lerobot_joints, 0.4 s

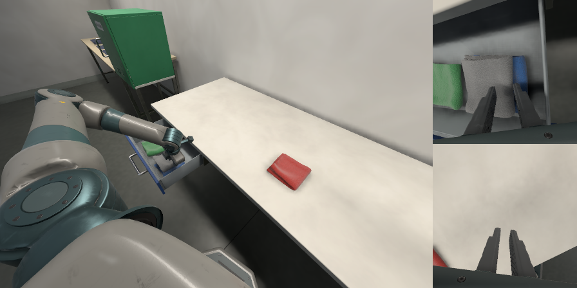R joints 129 62 -124 111 -74 85 -83, 527 -402 1002, 0 0 -100, -82 -58 0, 18. L joints 83 77 -117 131 49 -82 48, 400 496 735, 10 36 -93, -25 -89 -37, 34. Torso joints 640. Base. Head 32 46. Camera 122 43 1366, 59 37 -72, 53 -85 0
{"right_j1.pos": 129.0, "right_j2.pos": 62.4, "right_j3.pos": -124.4, "right_j4.pos": 110.8, "right_j5.pos": -73.7, "right_j6.pos": 85.1, "right_j7.pos": -82.9, "right_grip.pos": 14, "left_j1.pos": 82.6, "left_j2.pos": 76.8, "left_j3.pos": -116.8, "left_j4.pos": 130.9, "left_j5.pos": 49.0, "left_j6.pos": -82.0, "left_j7.pos": 48.5, "left_grip.pos": 26, "t1.pos": 639.8, "forward.pos": 0.0, "left.pos": 0.0, "turn_left.pos": 0.0, "pan.pos": 32.0, "tilt.pos": 45.9}

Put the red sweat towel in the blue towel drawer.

{"right_j1.pos": 129.0, "right_j2.pos": 62.4, "right_j3.pos": -124.4, "right_j4.pos": 110.8, "right_j5.pos": -73.7, "right_j6.pos": 85.1, "right_j7.pos": -82.9, "right_grip.pos": 14, "left_j1.pos": 90.2, "left_j2.pos": 78.2, "left_j3.pos": -115.1, "left_j4.pos": 135.6, "left_j5.pos": 56.5, "left_j6.pos": -88.0, "left_j7.pos": 47.0, "left_grip.pos": 26, "t1.pos": 639.8, "forward.pos": 0.0, "left.pos": 0.0, "turn_left.pos": 0.0, "pan.pos": 32.0, "tilt.pos": 45.9}
